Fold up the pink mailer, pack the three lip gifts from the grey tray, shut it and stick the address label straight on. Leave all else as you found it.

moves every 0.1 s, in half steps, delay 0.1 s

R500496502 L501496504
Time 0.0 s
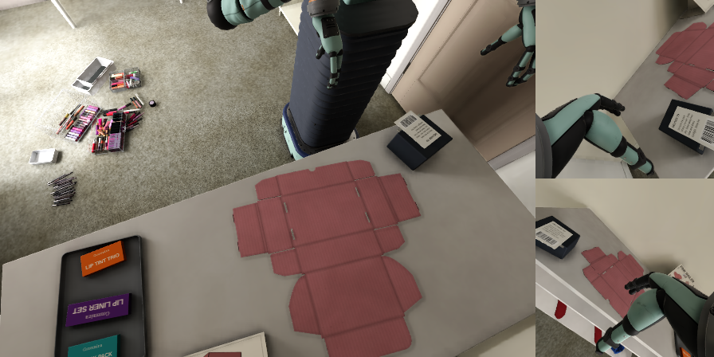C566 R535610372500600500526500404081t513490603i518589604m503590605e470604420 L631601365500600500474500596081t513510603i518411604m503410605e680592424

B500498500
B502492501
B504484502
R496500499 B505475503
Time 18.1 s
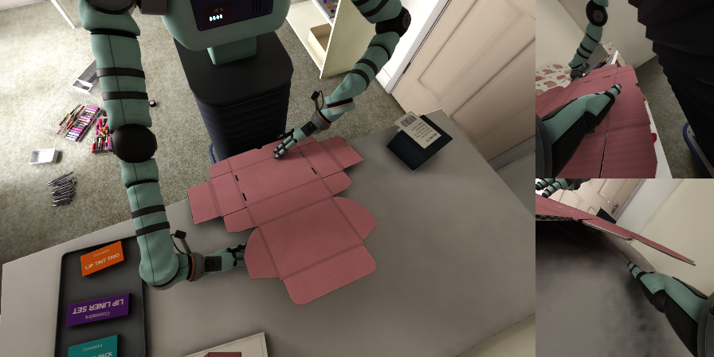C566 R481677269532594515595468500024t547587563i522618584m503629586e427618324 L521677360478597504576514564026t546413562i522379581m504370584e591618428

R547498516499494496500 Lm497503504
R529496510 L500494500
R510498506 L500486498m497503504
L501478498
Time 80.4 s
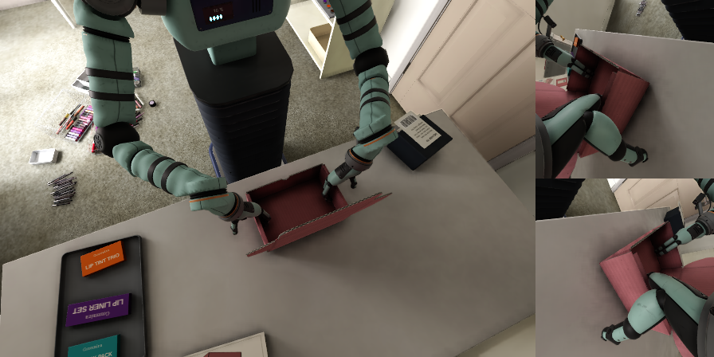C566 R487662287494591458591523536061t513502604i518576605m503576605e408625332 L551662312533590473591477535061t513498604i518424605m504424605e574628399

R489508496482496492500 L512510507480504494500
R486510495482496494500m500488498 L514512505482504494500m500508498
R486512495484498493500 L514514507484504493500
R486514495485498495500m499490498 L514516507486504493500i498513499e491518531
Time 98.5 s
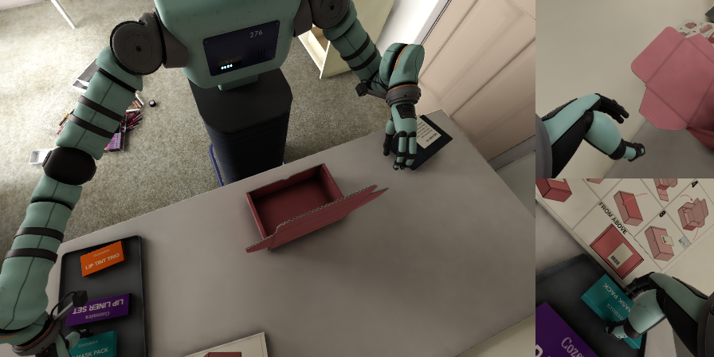C566 R402658219500600500524500403047t513510604i518569605m503569605e386623315 L569619316501584446499554584048t513491604i518430606m503430605e590649405

R542442564500492500500
R550446574500492500500
R560450578500492500500
R567460577501494498500e476496520
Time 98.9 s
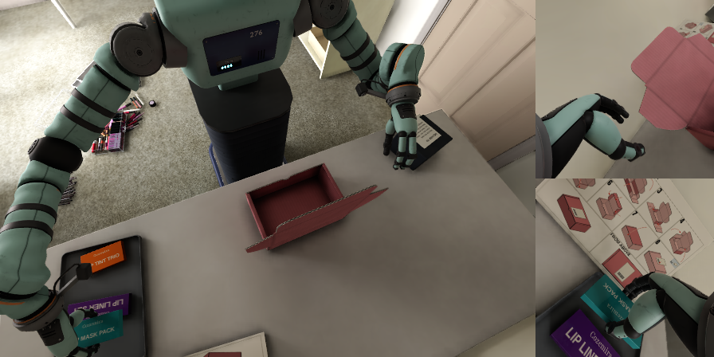C566 R412646233499600499529499404047t513510604i518569605m503569605e376621322 L569619316501584446499554584048t513491604i518430606m503430605e590649405

R573470573501494498500e488498511
R580480569502494500500e497498503
R586488568e505500495
R589492565501496498500e513500487
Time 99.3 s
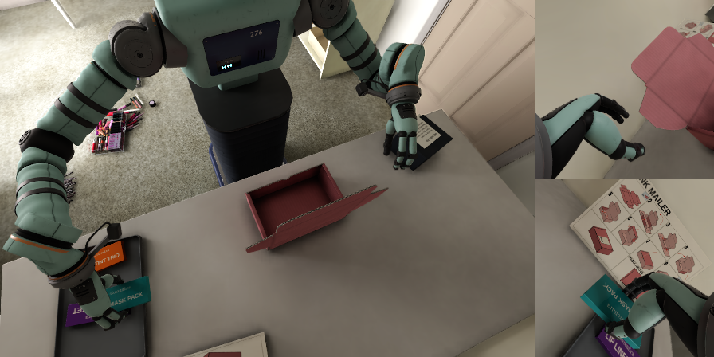C566 R428641249499600499533499406047t513510604i518569605m503569605e374621324 L569619316501584446499554584048t513491604i518430606m503430605e590649405

R589492565501496498500e520502481
R589492565502496500500e527504477
R589492565502496500500e534504471
R591492565501496498500e542504468
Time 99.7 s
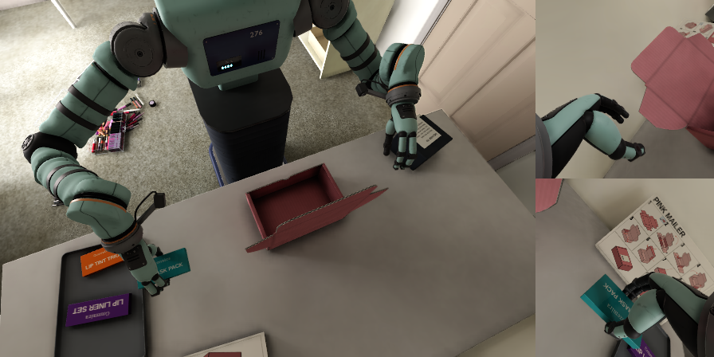C566 R447640263500600500535500406047t513510604i518569605m503569605e379621319 L569619316501584446499554584048t513491604i518430606m503430605e590649405

R591492565500496498500e549504464
R589492563500496500500e556504460
R588492561502496500500e566504458
R593494556
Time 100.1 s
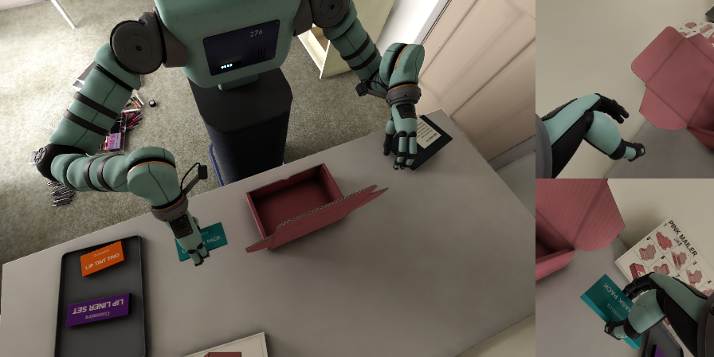C566 R467640277500600499537500407046t513510604i518569605m503569605e391622311 L569619316501584446499554584048t513491604i518430606m503430605e590649405

R596494551500498498500
R598494549
R599496544e602498470
R600496542e606500479
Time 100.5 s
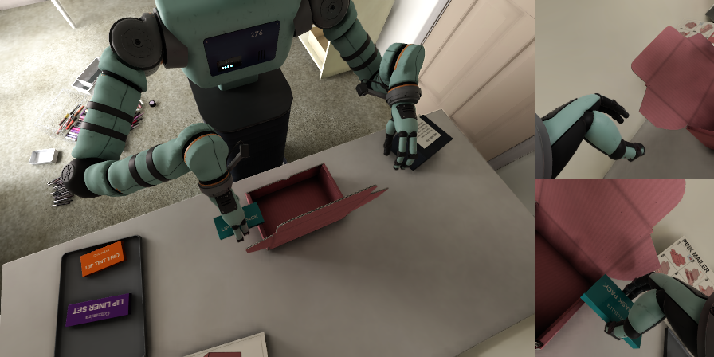C566 R488639288500600499539499408046t513510604i518569605m503569605e411620303 L569619316501584446499554584048t513491604i518430606m503430605e590649405

R600498542e606496487
R594506539e598500495
R584516535e588512506
R570536527
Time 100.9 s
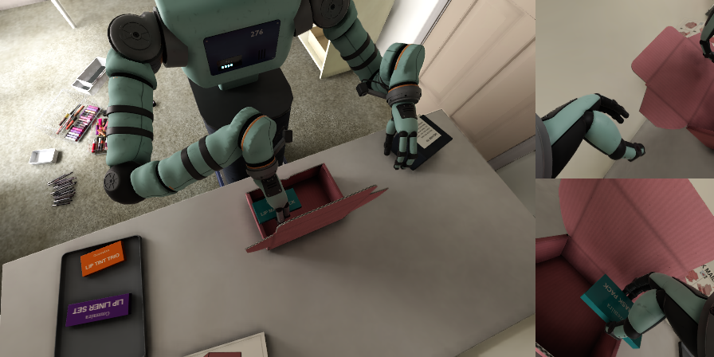C566 R510641296500600499539500408046t513510604i518569605m503569605e433620302 L569619316501584446499554584048t513491604i518430606m503430605e590649405

R552554519
R528566512
R510570506
R500564502
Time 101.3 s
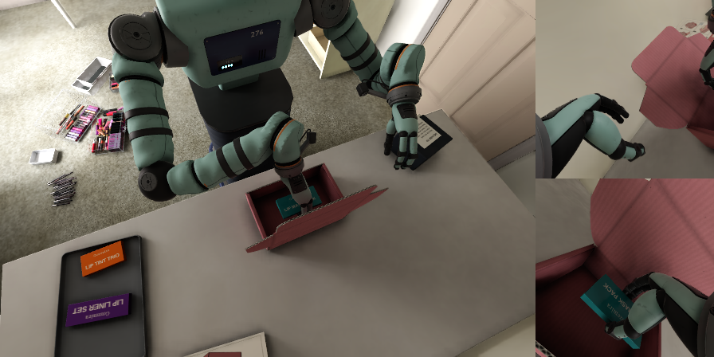C566 R520653300500600499539500408046t513510604i518569605m503569605e439629306 L569619316501584446499554584048t513491604i518430606m503430605e590649405

R498552500
R496536501t502515499m500495500
R496522501
hold
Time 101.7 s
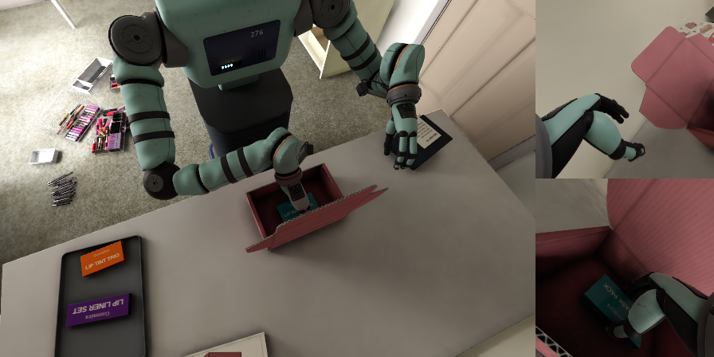C566 R520664300500600500539500408047t513510604i518569605m503569605e438633308 L569619316501584446499554584048t513491604i518430606m503430605e590649405

hold
hold
hold
R498498500
R496498499
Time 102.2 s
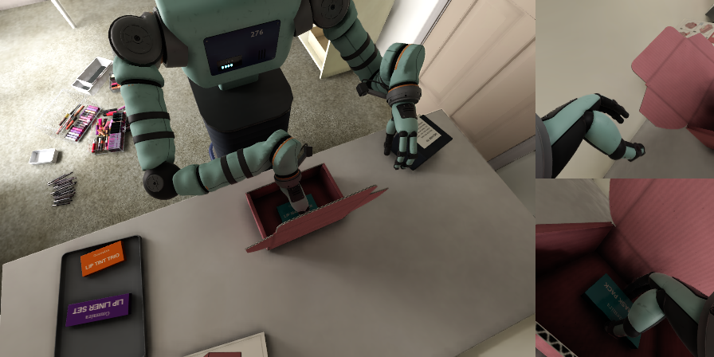C566 R520665300500600500539499408046t514510605i518569605m503569606e438633308 L569619316501584446499554584048t513491604i518430606m503430605e590649405

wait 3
Rt500507500i500495500m500497500
Rt500501500i500499500m500499500
Rt500499500i500501500m500501500
Rt500499500i500502500m500502500
Rt500499500i500502500m500503500
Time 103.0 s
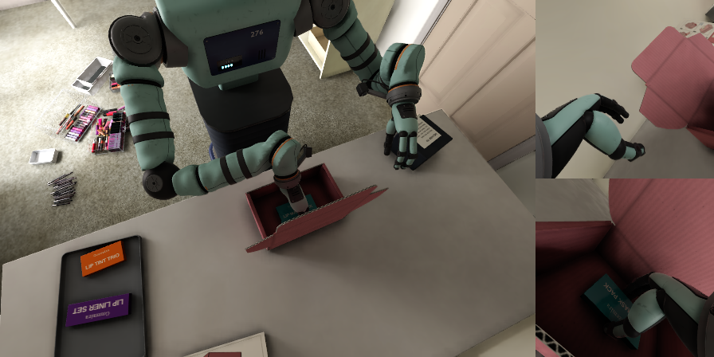C566 R520665300500600500539499408050t514507605i518570605m503570606e437633308 L569619316501584446499554584048t513491604i518430606m503430605e590649405

Rt500498500i500503500m500503500
Rt500496500i500504500m500504500
Rt499497500
hold
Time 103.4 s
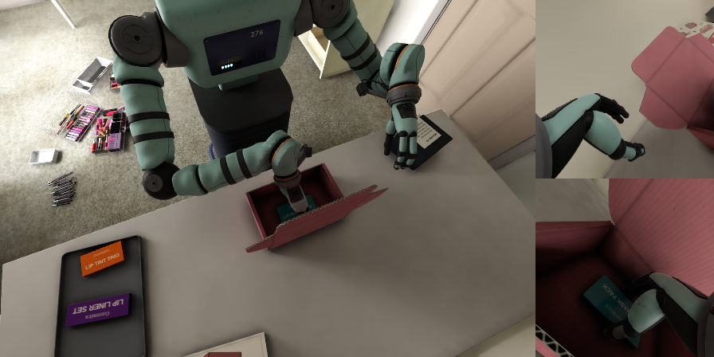C566 R520665300500600500539499408058t513504605i518575605m503575606e437633308 L569619316501584446499554584048t513491604i518430606m503430605e590649405

Rm500501499
R497490503
R497478503
R498460500
R498438500
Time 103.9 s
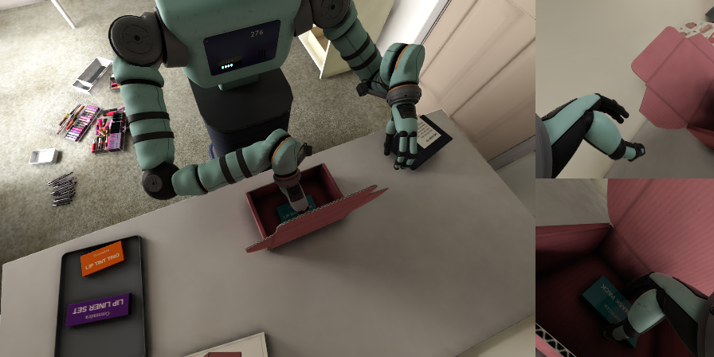C566 R519662300500600500539499408059t513504605i518575605m503575605e438632308 L569619316501584446499554584048t513491604i518430606m503430605e590649405

R489426498
R473424492
R453436484
R430458473
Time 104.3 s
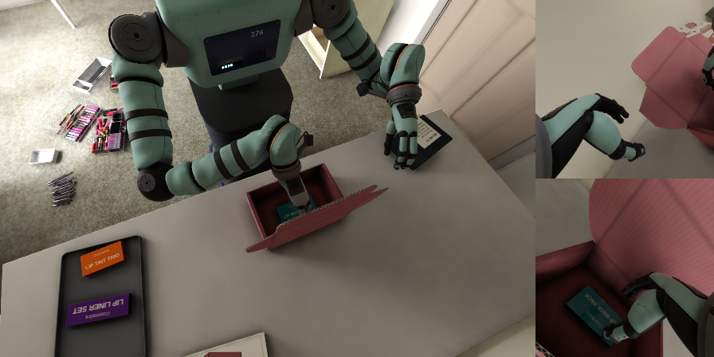C566 R516647298501600499539499408059t513504605i518575605m503575605e435624303 L569619316501584446499554584048t513491604i518430606m503430605e590649405

R412476467
R403486463
R400490460
R402494458500502502500e406504518
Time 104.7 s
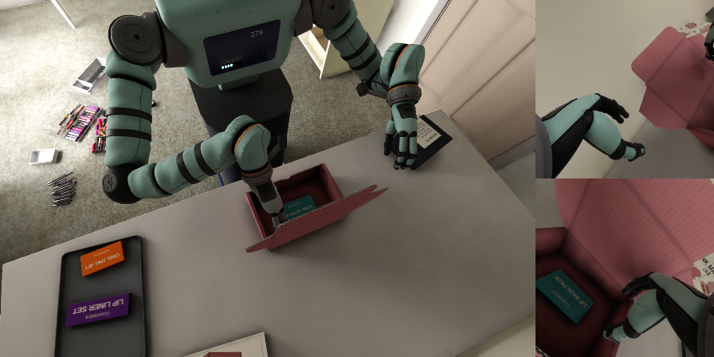C566 R497643290501600500539499408059t513504605i518575605m503575605e414622303 L569619316501584446499554584048t513491604i518430606m503430605e590649405

R405500455500504502500
R408504450500506502500
R408508450500506500500
R408510450500506500500
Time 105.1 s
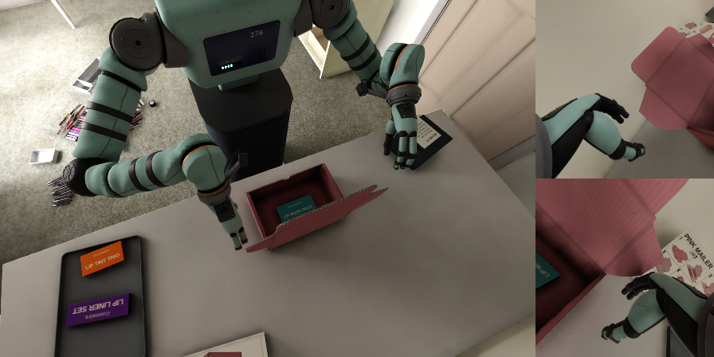C566 R476643279501600500536500407059t513504605i518575605m503575605e394623310 L569619316501584446499554584048t513491604i518430606m503430605e590649405

R408512448498506500500e435502540
R408512450498506500500e442502541
R406512452500506502500e446496540
R407512454500506502500e450494539
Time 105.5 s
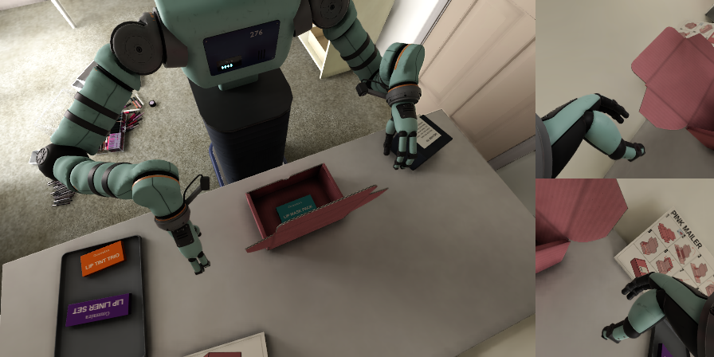C566 R456646268501600500532500405059t513504605i518575605m503575605e380622318 L569619316501584446499554584048t513491604i518430606m503430605e590649405

R407512454498506500500e457494537
R407512454498504500500e463494533
R405510455500504500500e472494527
R405512455500506502500
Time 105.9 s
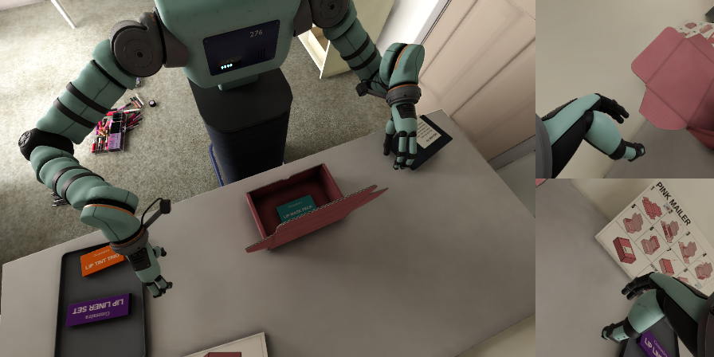C566 R436650257501600500529500404059t513504605i518575605m503575605e371620326 L569619316501584446499554584048t513491604i518430606m503430605e590649405

R407512454499506502500
R407510454498506500500
R409510456
R412510457498504500500
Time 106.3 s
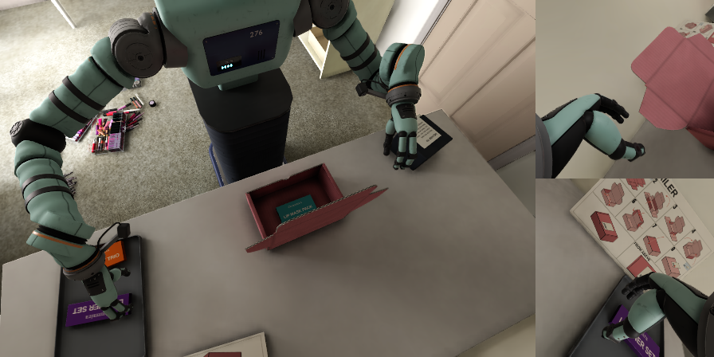C566 R415653246501600500525500403059t513504605i518575605m503575605e368619330 L569619316501584446499554584048t513491604i518430606m503430605e590649405

R421510461499504502500
R435508468500504502500
R459504481
R484500493
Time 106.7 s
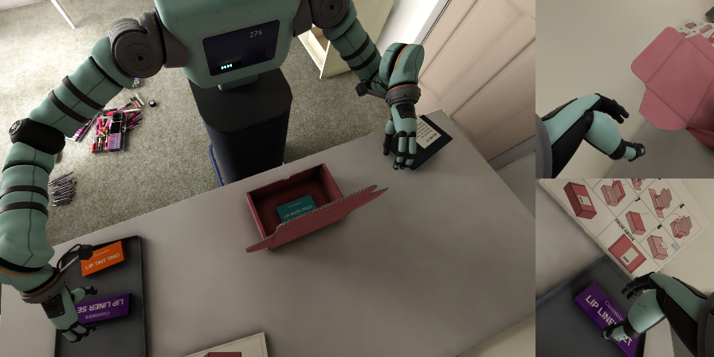C566 R399655237501600500523500403059t513504605i518575605m503575605e368619329 L569619316501584446499554584048t513491604i518430606m503430605e590649405

hold
hold
hold
hold
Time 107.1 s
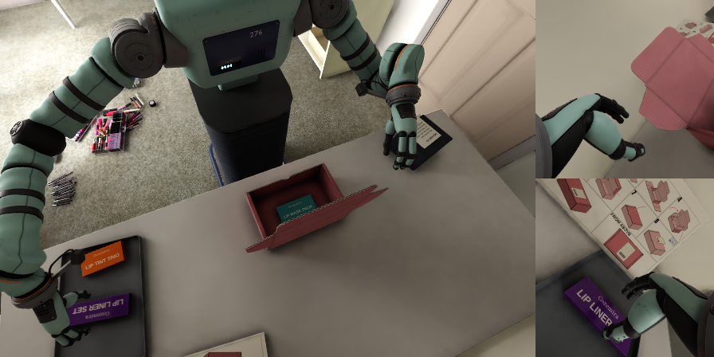C566 R398656237500600500523500403059t513504605i518575605m503575605e369619329 L569619316501584446499554584048t513491604i518430606m503430605e590649405

R503496503
R505496503
hold
hold
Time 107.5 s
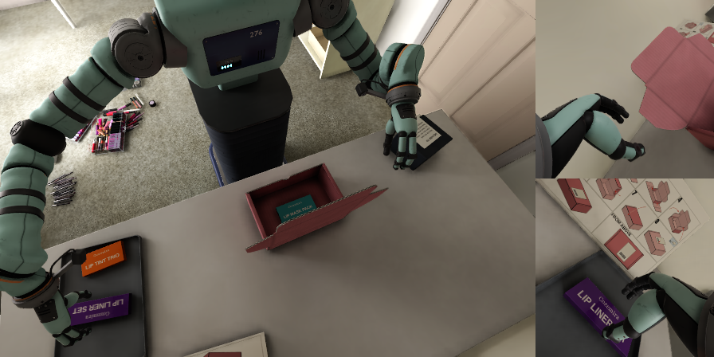C566 R398656237500600500523500403059t513504605i518575605m503575605e369619328 L569619316501584446499554584048t513491604i518430606m503430605e590649405

hold
R501510504500504500500
R501524506500506500500
R501530506498506500500
R501528504
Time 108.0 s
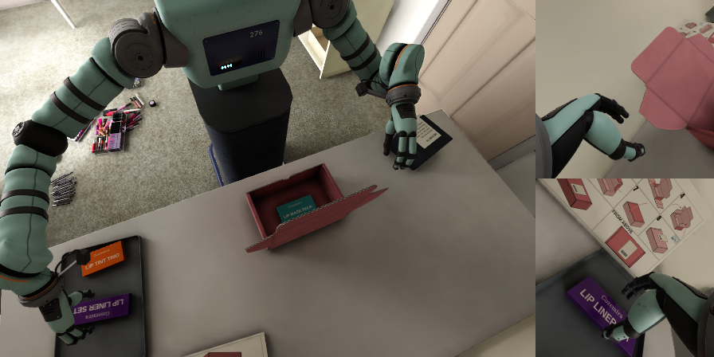C566 R398660237500600500520500402059t513504605i518575605m503575605e369621329 L569619316501584446499554584048t513491604i518430606m503430605e590649405

R503524503500502500500
R500518502
R500508502
hold
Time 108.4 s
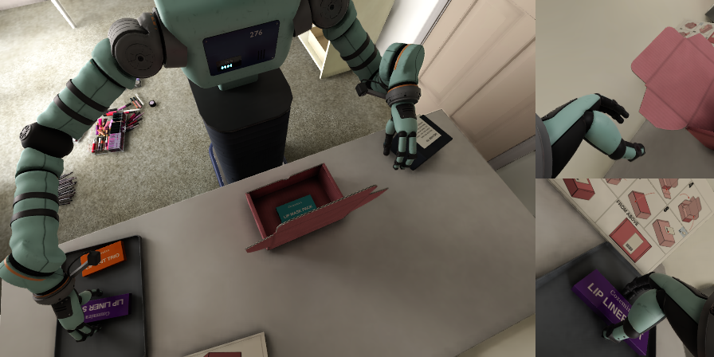C566 R399665237500600500518500402059t513504605i518575605m503575605e370624330 L569619316501584446499554584048t513491604i518430606m503430605e590649405

hold
hold
Rt500504499i500494500m500495500
hold
Rt500504500i500494500m500495500
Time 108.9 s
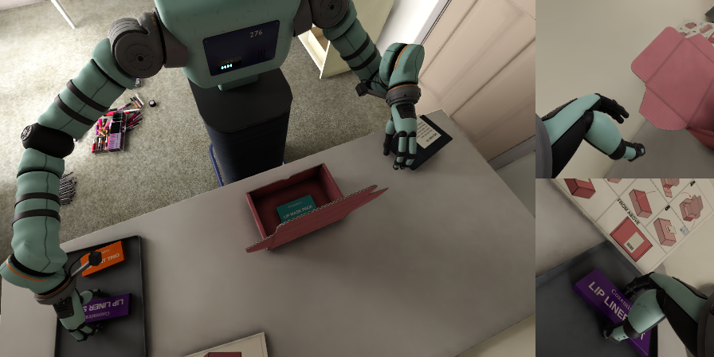C566 R399665237500600500518500402052t513507604i518571605m503572605e370624330 L569619316501584446499554584048t513491604i518430606m503430605e590649405

Rt500505500i500495500m500495500
Rt500506500i500495500m500495500
Ri500495500m500495500
Rt500499500i500501500m500495500
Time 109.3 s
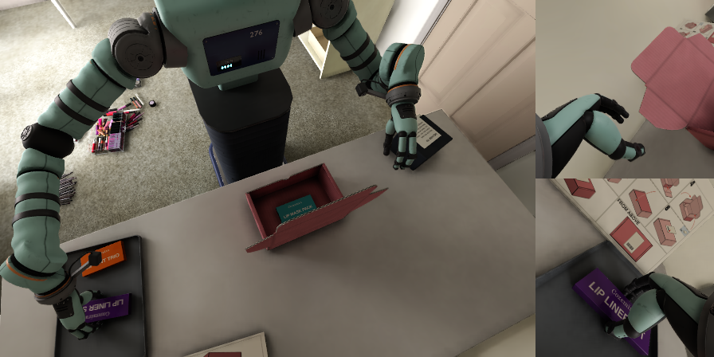C566 R399665237500600500518500402044t513510604i518566605m503567605e370624330 L569619316501584446499554584048t513491604i518430606m503430605e590649405

Rt500503500i500498500m500499500
Rt500509500i500495500m500499500
Rt500516498i500491499m500498499
Rm500497499
Rt501515498i499490499m500495499
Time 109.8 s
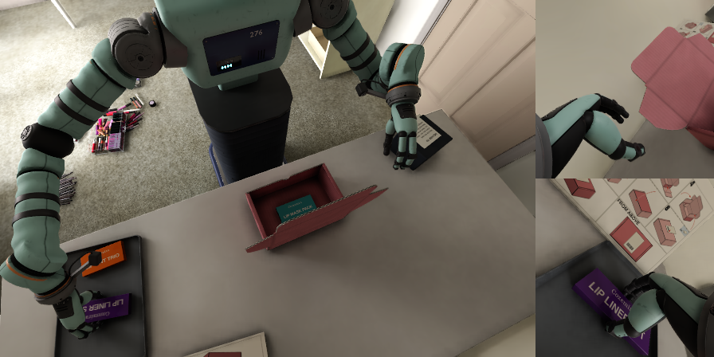C566 R399665237500600500518500402042t513512604i518566605m503567605e370624330 L569619316501584446499554584048t513491604i518430606m503430605e590649405

Rm500494499
hold
Ri500490498
R500488502
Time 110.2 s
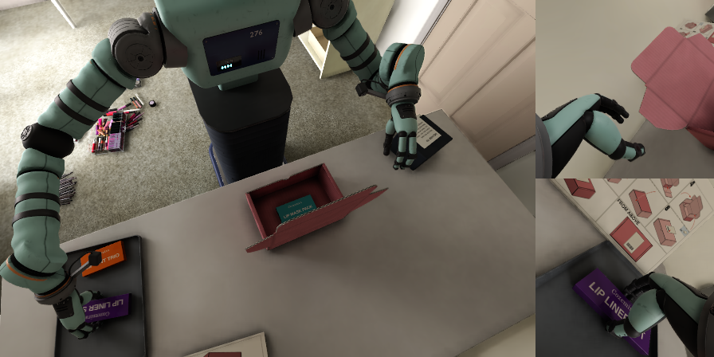C566 R399665237500600500518500402042t513511604i518566606m503566605e370624330 L569619316501584446499554584048t513491604i518430606m503430605e590649405

R501474504
R508458508e497490497
R518446514500498500500
R533440525500494500500
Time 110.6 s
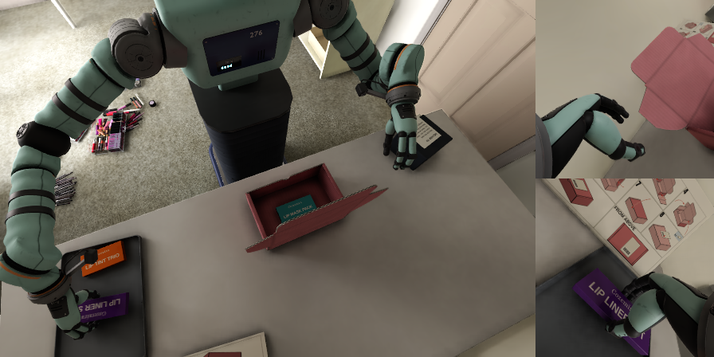C566 R400658238500600500519500402042t513511604i518566605m503566605e368621330 L569619316501584446499554584048t513491604i518430606m503430605e590649404

R550436537500490500500
R563440549500490500500
R572446553500490500500
R581456555500490500500
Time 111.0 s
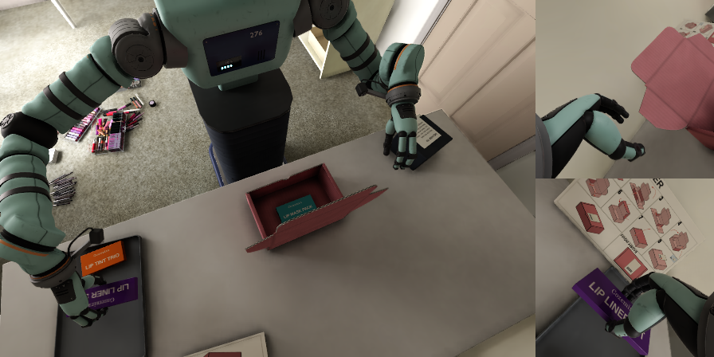C566 R413646248500600499526499403042t513511604i518566605m503566605e365614331 L569619316501584446499554584048t513491604i518430606m503430605e590649404

R587466553501490498500
R591478554501492498500e516500480
R593488554502494500500e523508474
R594492552500494500500e531510466
